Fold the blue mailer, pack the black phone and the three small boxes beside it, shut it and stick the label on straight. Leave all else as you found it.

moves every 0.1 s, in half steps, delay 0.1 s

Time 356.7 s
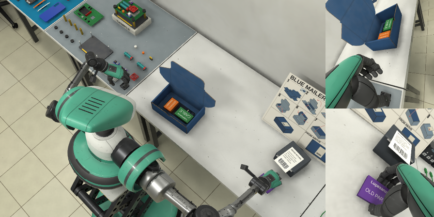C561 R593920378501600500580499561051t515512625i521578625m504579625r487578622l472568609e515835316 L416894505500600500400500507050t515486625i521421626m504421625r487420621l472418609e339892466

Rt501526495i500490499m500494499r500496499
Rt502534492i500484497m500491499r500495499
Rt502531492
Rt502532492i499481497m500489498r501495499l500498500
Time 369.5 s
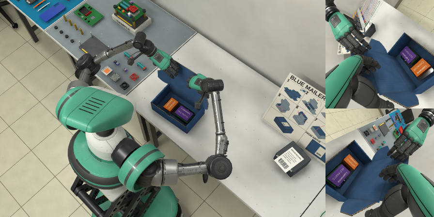C561 R518861471520596522422502562084t517498624i521597625m504597626r488597621l470599606e532850372 L479863503519595523427499568084t516502625i521404626m504404625r487403621l472402606e383859512

L500500500
Rl501500500
R501500498502502504500t500503500i500497500m500498500r500496500l500497501 L496498502497498498500t500498500i500502500m500503500r500503500l500502501
R520500491505512519500t500508500i500492500m500492500r500491500l500492503 L486500519480488495500t500492500i500507500m500508500r500509500l500507503e468504499
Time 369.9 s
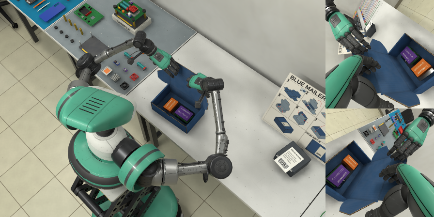C561 R518861471520596522422502562085t515497624i521597625m504597626r488597621l472598606e532850373 L479863503519596522427499568085t515503625i521404626m504404625r487403621l472402606e383859512

R540502480505522538500t500512500i500488500m500489500r500487500l500491503 L474502538463478491500t500489500i500511500m500512500r500512500l500510503
R553504474506528548500t499511500i500488500m500488500r500487500l500491502e498518450 L467504550453472488500t500490500i500510500m500512500r500512500l500511502
R553506474506530551500t499506500i500495500m500493500r500496500l500493501e495518450 L465504549450470486500t500490500i500510500m500506500r500505500
R553506474508530552500t500508500i500496500m500498500r500496500l500494500 L465504549450470486500t500497500i500504500m500505500r500505500l500505500
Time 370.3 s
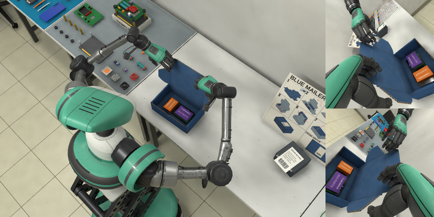C561 R525862467498597524434481573060t515509625i521584625m504585626r488583621l473587609e532852367 L474863509525597502418520554062t515492625i521415626m504416625r487416621l472414609e375861511

R552506473508528552500t501520498i500490499m500495499r500497500l499496500 L465504549451470488500t500498500i500504500m500504500r500504500l500503500
R553508471506528551500t502532493i500483498m500491498 L465508549451472488500t500498500i500502500
R552506473507528549500t502530492i500482497m500488498 L465506549452472487500
R552508473507530549500t499487502i500505501m500500501 L463508548452472487500t500501500
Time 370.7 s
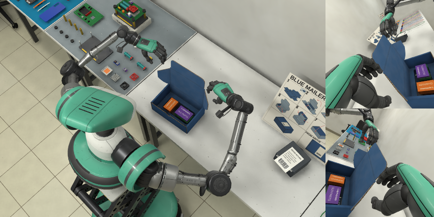C561 R535862462469590532461458582026t516533621i521571624m504578624r488580621l472582609e530857358 L467864518537590475413542525053t515488625i521420626m504421625r487420622l472418609e362864507

R551508475505530550500 L464508546451470488500t500496499i500503499m500501499
R546512479502528550500 L469510542450472490500t500498500i500501500m501500500
R536516487497526547500 L480514537451474496500t500497500i500502500m500501500
R521528504485524547500e498506492 L500526523451476507500t499500500i500499500m500499500e487504494
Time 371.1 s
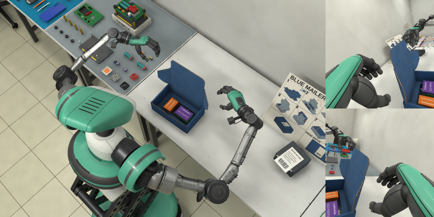C561 R544864458448574542495448585048t515516625i521579626m504579626r488580621l472582609e528861351 L461865526551574456416553491049t515486624i521422625m504421625r487420622l472418609e352868502

R510534518476520546500e503500507 L517534510451480519500e501496503
R500540526470518545500 L526540504449482525500m500499500e512496507
R498540527470518545500 L528540503449482525500e515500507
R497544524469518547500 L525544501450482523500e515502507
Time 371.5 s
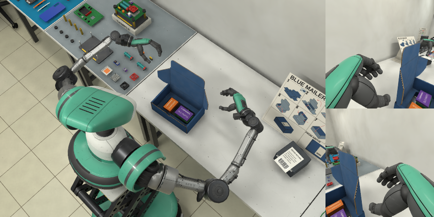C561 R545870461432562539522466592050t515514625i521579626m504579626r488580621l472582609e528862352 L464872528550561439414534463050t514486624i521421625m504421625r487420622l472418609e352868501

R496544521469518547500 L523544500450484523500t501500500
R495544520468518544500 L522544499452484525500
R489542521470516540500 L523542493455484524500
R476526523480510528500 L524528480469488516500
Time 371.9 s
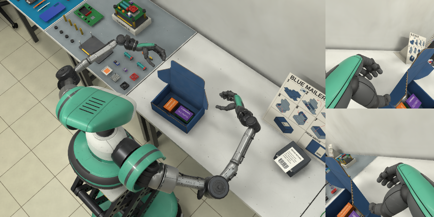C561 R544879466419546536539497592050t515514625i521579626m504579626r488580621l472582609e528863355 L469880527550546426416504446050t515486624i521421625m504420625r487420622l472418609e355869502

R460508523 L528508463
R450500523 L530498455
R450498521 L529496452
R447498514 L521498450499500502500
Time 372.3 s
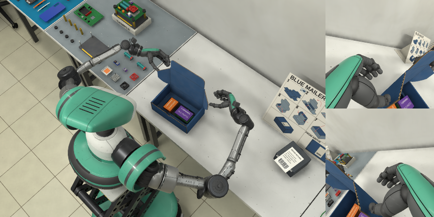C561 R536881471416541536542506591050t515514625i521579626m504579626r488580621l472582609e527864356 L475882520550540424418494443050t515486624i521421625m504420625r487420622l472418609e357871502

R446498507 L515498448495500504500
R445498509e499494483 L517496449490500508500
R447498517t501500500 L527494453487500513500
R453498530t502500499 L537492462482500517500t501500500
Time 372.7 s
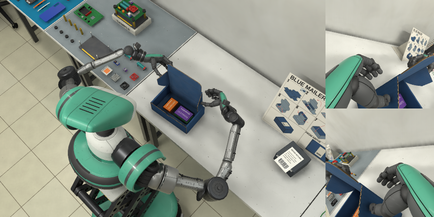C561 R525881472416541536542506591051t513514625i521579626m504579626r488580621l472582609e527865354 L479882511549539422418488443050t514486624i521421625m504420625r487420622l472418609e357870503

R460500539t503503499i500499500m500498500r500499500l500498500 L544494471479500520500t502498500i500501500m500502500r500501500l500502500
R470500540500502500500 L541494483480498518500t503495500i500502500m500501500
R480500532500504500500t502501500i500497500m500497500r500498500l500497500 L532496489484496514500t503492500i500504500m500501500r500505500l500506500
R490500520500508500500t501504500m500499499r500494500l500494500 L517496496492494509500r500505500
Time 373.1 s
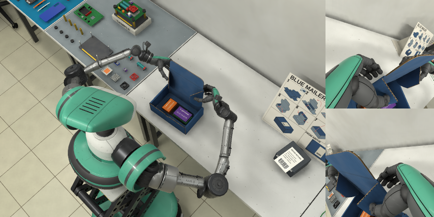C561 R518881479416541536542506591049t515514624i521578626m504578626r488579621l472580609e527865357 L487880505545533417421471446048t513485624i521422625m504422625r487421622l472420609e365870505

R495500509501508498500t501507500i500496499m500498499 L507498497496492507500t502493500i500503500m500502500r500506500l500505500
R499500502501508498500t501509499i500497499m500498499r500495500l500496500 L501496498500492504500t501494500i500503500m500503500r500504500l500503500
R499500502500508500500t501507500i500497500m500498500r500496500l500497500 L501498498500492504500i500503500m500504500r500504500l500503500
R499500502498510499500t501506500i500498500m500498500l500497500 L502498501501492506500t501495499i500504500m500504500r500503500l500503500
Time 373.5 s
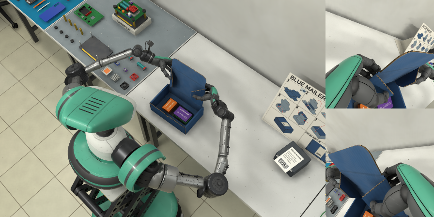C561 R517881481418541540546505588040t515519624i521574625m504575625r488573621l472575609e527865358 L488880505547533418425466443038t514478624i521426625m504424625r487427622l472425609e366870506

R499500502498510499500i500498500m500498500r500497500 L501498498500492504500t501495499i500504500m500504500r500501500l500504500
R499498502500508500500t500505500i500497500m500497500r500497500l500497500 L501496498501492503500t501493499i500504500m500503500r500502500
R496500502500508500500i500497500m500497500l500497500 L501496498501492503500t501492499i500504500m500503500l500503500e492486505
R498500503500508500500t500505499i500497500m500497500r500497500l500497500 L501496498500492504500t502491498i500504499m500503499l500501500
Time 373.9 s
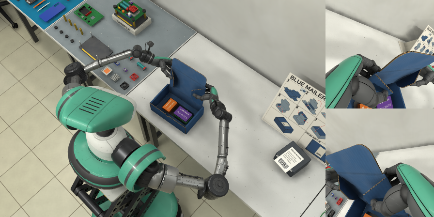C561 R517881482421541545552506585034t515523624i521571625m504573625r488569621l472571609e528864356 L488880505551534421429464439031t514475624i521430625m504428625r487428622l472429609e365868506

R499500502500508500500t501505499i500497500m500497500r500497500l500497500 L500496500500492504500t502491498i500505499m500504499r500503499
R499500502500508500500i500497500m500497500 L501496498500492504500t502491498i500506498m500505499r500504499l501501500
R497500501498508499500t501504500r500498500l500498500 L501496498500494504500t501492499l500501500
R497500501498508499500t501505499i500496499m500498500r500498500l500498500 L501496498500494504500t501492498i500505499m500504499r501504499
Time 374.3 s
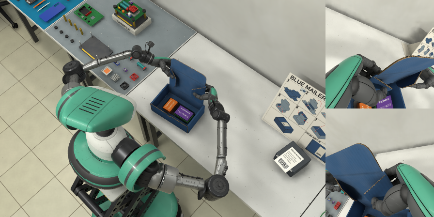C561 R517881482424542549556506582027t515526623i521568625m504569625r488566621l473568609e528863355 L489879505554536424434462435020t515469623i521435624m504432624r487430621l473430609e364866507

R497498501501508498500t501506499i500496499m500498500r500498500l500498500 L500496500501494503500t501492498i500505499m500504499r501504499
Rt501507499i500495499m500497500r500497500l500498500 L500496500499494502500t501491497i500506499m500505499l500501500
R500498500500502500500t501508499l500498500 Lt501491498r500503499
Rt501509498i500495499m500497499l500498500 Lt501491498i500505499m500504500r500504499
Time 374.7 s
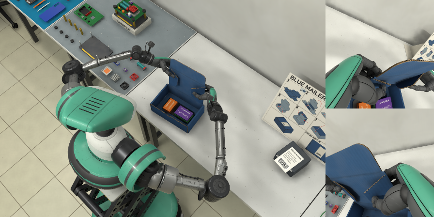C561 R517881483426542553560505580021t515530623i521565625m504566625r488564622l473566609e528862353 L489879505556537426437460433011t515463622i521439623m504435624r488432621l472431609e364865507

Rt500509498i500494499m500497499r500497500l500498500 Lt501492498i500505499m500505499l500501500
Rt500509498i500494499m500496500r500496500l500497500 Lt501491497i500507499m500506499r500504500
Rt500508498i500493499m500497500 Lt502489496i499507498m500506498l500501500
Rt500509497i500493498m500496499r500496498l500498500 Lt502487495i499507498m500506498l500501500
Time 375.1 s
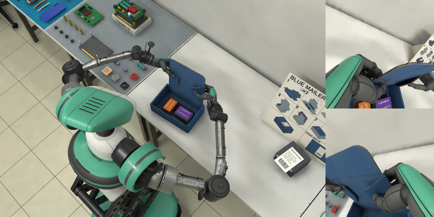C561 R517881483426542552560506580012t515536622i521562624m504563624r488561622l473563609e528861354 L489879505556537426437460433007t514461622i521442624m504437624r488434621l472432609e363865507

Rt500509497i499492498m500496499r500495498l500498500 Lt502485494i499508497m501507498r500505499
Rt501509497i499492497m500496499l500498500 Lt502484494l500501500
Rt501508498i499492498l500498500 Lt503483493i500509497l500501500
R501498498500498500500t501510496i500491497m500497499l500498500 Lt503481492m500507497r500505499
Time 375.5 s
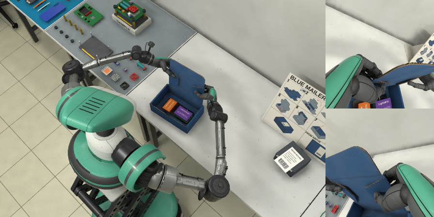C561 R517881483426542552560506580005t515539621i520559624m504559624r488558621l473561609e528861354 L489879505556537426437461433006t514461622i520443624m505439624r487435621l472432609e363865507

R501500498499494502500t501512496m500496499 Lt503480491i500510496m500508497l500502500
R503500499499492502500t501508498i500494499m500497500l500498500 Lt503478491r501506498
R503500499499490502500t500503499i500496499m500499500r500499500 Lt504477490i499511496
R503498499499490502500t500502500i500498500l500499500 Lt504476490m500509497r501506498l500502500
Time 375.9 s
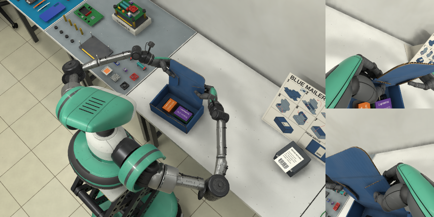C561 R517881483424542549557507582005t515539622i521559625m504559624r488558620l473559609e528862355 L489879505556537426437461433005t514461622i521443624m504439625r488436621l472434609e363865507

R501500498499490502500t500500499i500500499m500500499r500501500l500501500 Lt504475488i499512495m500510496
R501500498499490502500t500501499i500499499r500500499l500501500 Li500513495
R501500498499490502500t500501499i500500499m500500499r500501500l500502500 Lm501511496l501502500
R503498499499490502500i500498500l500501500
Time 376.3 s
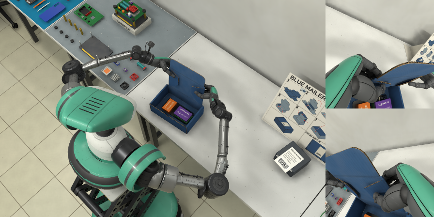C561 R517881482420541543550508586008t515537622i521560625m504559624r488558620l473559609e528864357 L489879505556537426437461433005t514461622i521443624m504439625r488436621l472435609e363865507

R503498499499490502500t500501500i500499500m500501500l500501500
R503498499499490502500t499495500i500504500m500506500r500506500l500506500
R500498500499490502500t499485501i500513500m500511501r500513501l500513500
R501498498499490502500t499491501i500507500m500506501r500508501l500508500
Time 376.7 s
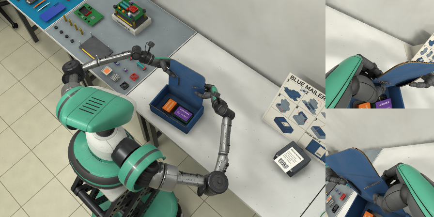C561 R517881482416540537544509589014t515534623i521563625m504563624r488561621l473563609e527865360 L489879505556537426437461433005t514461623i521444624m505440625r488437621l473436609e363865507

R500500500499490502500t500486501i500509500m500508501r500510501l500511500e503496514
R509500494499492502500i500502500m500504501r500504500l500505500
R523500479499494502500t501486500i500508500m500509500r500509500l500510500
R537498462t501485499i500509500m500510500r500511500l500508500
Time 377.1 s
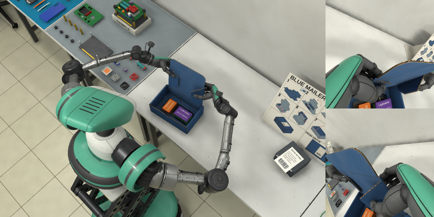C561 R518881481414540531538511592039t515518624i521573625m504572625r488572622l473575609e528865362 L489879505556537426437461433005t514461623i521444624m505440625r488437621l473436609e363865507

R547498451t500489499m500509500r500509500 L499498497
R556498455t500499500l499505500
R565500467t500504501
R566498480499500497500t500505501 Lt505475488m500510495l500502499
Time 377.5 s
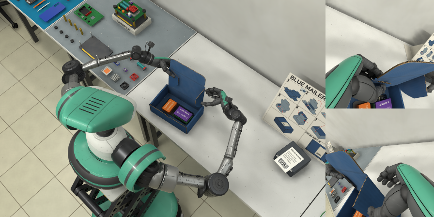C561 R529881473414539531538511592059t515508623i521581625m504582625r487582622l473583609e528864358 L489879505556537426437461433005t514461623i521444624m505440625r488437621l473436609e363865507

R562490487502500492500
R544468490506500478500t500502500i500499500r500499500l500499500
R520440491512498461500t500506500i500497500m500498500e510466480
R502418492516498447500t500502500i500499500
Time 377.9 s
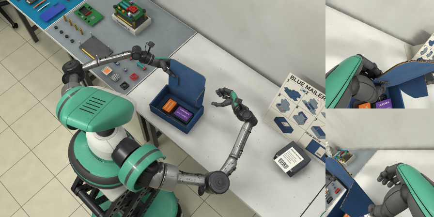C561 R540877470418547532539505592055t515512624i521581625m504582625r487582622l472584609e529863360 L489879505556537426437461433005t515461623i521444624m505440625r488437621l473437609e363865507

R495410492518500441500t500504500i500498500r500499500l500499500
R494412494518500441500t500499500i500500501r500499500l500499500
R494414494517500442500t499500500
R494418499513502445500t499500500m500499500r500499500l500499500
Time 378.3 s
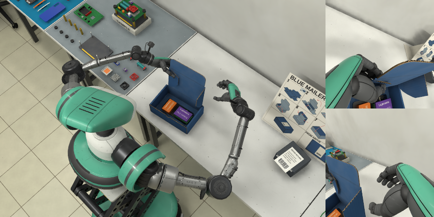C561 R540861469442571539534478591050t515515624i521579625m504580625r488581622l472582609e530855353 L489879505556536426437461433005t515461623i521444624m505440625r488437621l473437609e363865507

R487424506508506449500i500499500r500499500
R474442526495514455500
R461460551483528463500t501500500
R452472571473538467500
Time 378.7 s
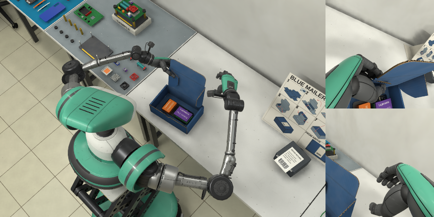C561 R538848472472586543530465589049t514515624i521579626m504579625r488580622l472582609e531848351 L489879505556537426437461433005t515461623i521444624m505440625r488437621l473437609e363865507

R447474578471544471500
R447474578469544469500e502442630
R448474576469546469500e486434644
R443480573475538475500e473440636
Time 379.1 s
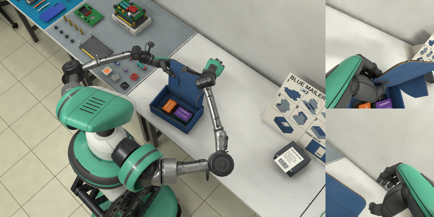C561 R529843487501596529549474583049t515515624i521579626m504579625r488580622l472582609e533839371 L489879505556537426437461433005t515461623i521444624m505440625r488437621l473437609e363865507

R431492570484524483500
R424504566493512493500
R419510563498504496500
R421514559 L496498495507500497500t504475488i499512495m500511494r500504499
